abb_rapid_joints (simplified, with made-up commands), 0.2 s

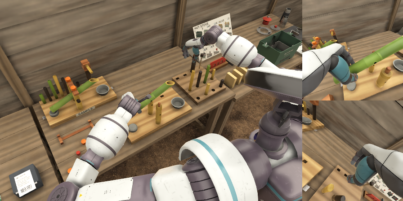R joints 68 40 -49 81 55 -66 11, 852 -261 1029, 0 0 -100, 95 32 0, 45, tips 21 26 153, 30 91 155, 5 91 154. L joints 45 58 -46 123 37 -64 74, 623 202 992, 7 -36 -93, -98 -18 -1, 33, tips 21 -29 153, 30 -82 155, 5 -82 154. Torso joints 551. Base. Camera -144 451 1985, 60 -26 -76, -39 -92 1
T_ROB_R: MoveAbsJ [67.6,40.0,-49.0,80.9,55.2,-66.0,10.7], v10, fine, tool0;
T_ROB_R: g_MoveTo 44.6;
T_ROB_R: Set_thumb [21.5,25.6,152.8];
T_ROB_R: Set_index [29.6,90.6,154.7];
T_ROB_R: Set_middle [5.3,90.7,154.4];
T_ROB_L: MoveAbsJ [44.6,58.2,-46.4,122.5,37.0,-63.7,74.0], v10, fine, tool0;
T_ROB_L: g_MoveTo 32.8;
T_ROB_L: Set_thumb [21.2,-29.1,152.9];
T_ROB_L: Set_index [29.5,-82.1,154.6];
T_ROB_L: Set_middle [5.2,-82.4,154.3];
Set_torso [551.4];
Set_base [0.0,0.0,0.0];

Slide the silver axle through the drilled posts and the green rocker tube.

T_ROB_R: MoveAbsJ [69.7,38.5,-48.2,72.2,55.7,-64.5,7.2], v300, fine, tool0;
T_ROB_R: g_MoveTo 44.5;
T_ROB_R: Set_thumb [21.5,25.1,152.9];
T_ROB_R: Set_index [29.6,90.9,154.2];
T_ROB_R: Set_middle [5.4,91.5,154.0];
T_ROB_L: MoveAbsJ [46.7,53.7,-48.5,122.5,33.9,-69.9,73.9], v200, fine, tool0;
T_ROB_L: g_MoveTo 17.8;
T_ROB_L: Set_thumb [23.6,-54.3,146.3];
T_ROB_L: Set_index [29.1,-65.1,149.5];
T_ROB_L: Set_middle [6.3,-73.8,151.2];
Set_base [0.0,0.2,0.0];
